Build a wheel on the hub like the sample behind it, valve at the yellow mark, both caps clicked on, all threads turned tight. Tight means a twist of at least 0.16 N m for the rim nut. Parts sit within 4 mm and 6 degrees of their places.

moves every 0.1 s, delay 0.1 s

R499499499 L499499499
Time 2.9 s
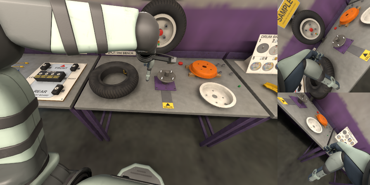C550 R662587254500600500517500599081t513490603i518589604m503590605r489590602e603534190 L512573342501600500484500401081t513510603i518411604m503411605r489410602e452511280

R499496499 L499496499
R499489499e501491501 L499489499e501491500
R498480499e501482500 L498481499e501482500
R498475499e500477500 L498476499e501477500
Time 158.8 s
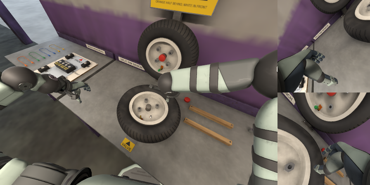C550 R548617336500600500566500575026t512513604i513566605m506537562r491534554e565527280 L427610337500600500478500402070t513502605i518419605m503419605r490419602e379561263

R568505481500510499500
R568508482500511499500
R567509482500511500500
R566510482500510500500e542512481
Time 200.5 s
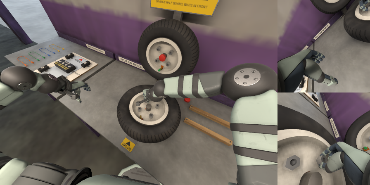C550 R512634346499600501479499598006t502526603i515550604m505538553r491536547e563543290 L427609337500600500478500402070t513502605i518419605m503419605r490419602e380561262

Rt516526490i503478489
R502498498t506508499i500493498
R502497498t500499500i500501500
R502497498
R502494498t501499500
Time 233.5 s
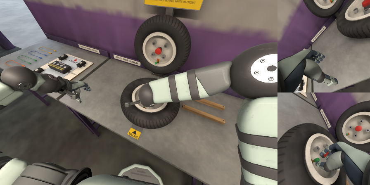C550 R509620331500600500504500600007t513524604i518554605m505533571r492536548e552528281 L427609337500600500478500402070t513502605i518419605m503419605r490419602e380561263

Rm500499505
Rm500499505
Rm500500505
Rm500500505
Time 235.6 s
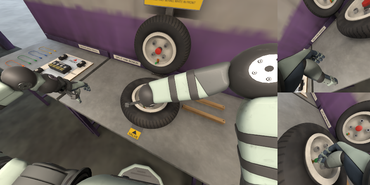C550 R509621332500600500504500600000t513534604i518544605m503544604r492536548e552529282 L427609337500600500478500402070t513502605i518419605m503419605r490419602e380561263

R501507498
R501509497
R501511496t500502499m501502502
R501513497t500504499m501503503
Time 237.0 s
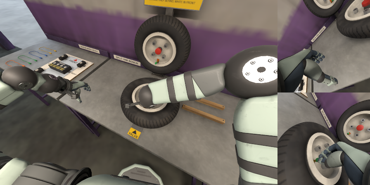C550 R508622332500600500504500600000t512535604i517545604m504542603r492536548e551529283 L427609338500600500478500402070t513502605i518419605m503419605r490419602e380560264

R501500500i501498500m499507504
R501500498m499509504
R502500497t500502499i499501500m499510504
R502499497t500503499m500510504
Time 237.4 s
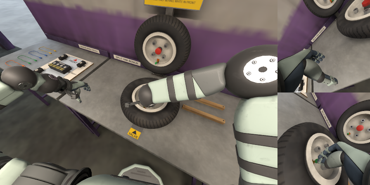C550 R508622332500600500504500600000t512533604i518543604m503544604r492536548e551529282 L427609338500600500478500402070t513502605i518419605m503419605r490419602e380560263

R502497499t500502500m500509503
R501495500t500501500m501502500
R501495499m500494497
Rm500492497
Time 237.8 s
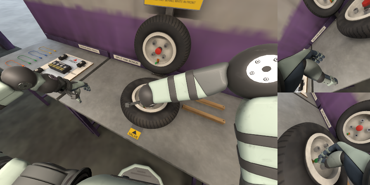C550 R508620332500600500504500600001t512534604i517544605m504551607r492536548e552528281 L427609337500600500478500402070t513502605i518419605m503419605r490419602e380560263

hold
hold
R502487499t500496500i497503500m501489485r500499506
R506475499t500492500i496508500m502490463
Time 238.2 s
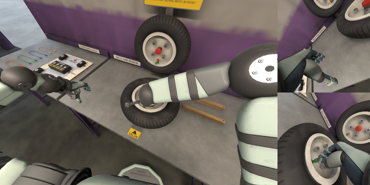C550 R509620332500600500504500600000t512534604i517544605m503544604r492536548e552527281 L427609337500600500478500402070t513502605i518419605m503419605r490419602e380561263

R525473501t500489500i497511500m501495462
R547481503500501500500t500489500i498512500m501502476r500499504
R563488505t500488500i498512500m500503492r500499502
R568492506500501500500t500488500i499512500m500501497
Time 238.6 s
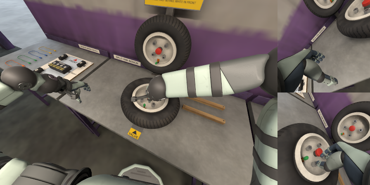C550 R522611333500600501505499600011t512523604i514556605m505536564r492534555e568522275 L427609337500600500478500402070t513502605i518419605m503419605r490419602e380560263

R568494506500501500500t500488500i499512500e555505483
R567494506500502500500t500488500i500511500m500500499e553509481
R563494505t500488500i500511500
R556495504t500488500i500511500
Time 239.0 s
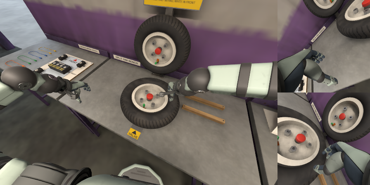C550 R549608336500600500507500600033t512508604i512571605m505537562r492534555e589525266 L427609337500600500478500402070t513502605i518419605m503419605r490419602e379561263

R543496503t500488500i500511500
R530497502500501500500t500489499i500511499
R515498500t500490499i500509499
hold
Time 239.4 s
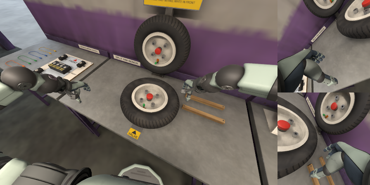C550 R565607337499600500508500600054t512494604i512585605m505537562r492534555e597527261 L427609337500600500478500402070t513502605i518419605m503419605r490419602e379561263

R500499499
hold
hold
hold
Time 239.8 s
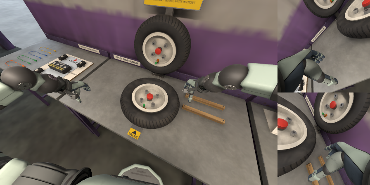C550 R566607337500600500508500600061t512489603i512589604m505537562r492534555e598527261 L427609337500600500478500402070t513502605i518419605m503419605r490419602e379561263

hold
hold
hold
hold
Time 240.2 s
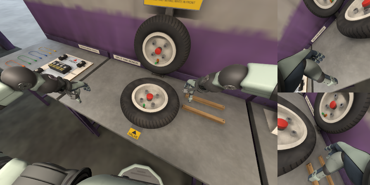C550 R565607337500600500508500600061t512489603i512589604m505537562r492534555e597527261 L427609337500600500478500402070t513502605i518419605m503419605r490419602e379561263

hold
hold
hold
hold
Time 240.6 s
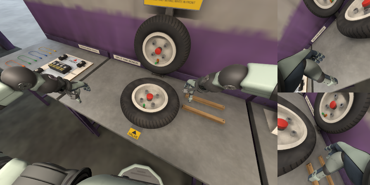C550 R565607337500600500508500600061t512489603i512589604m505537562r492534555e597527261 L427609337500600500478500402070t513502605i518419605m503419605r490419602e379561263

done
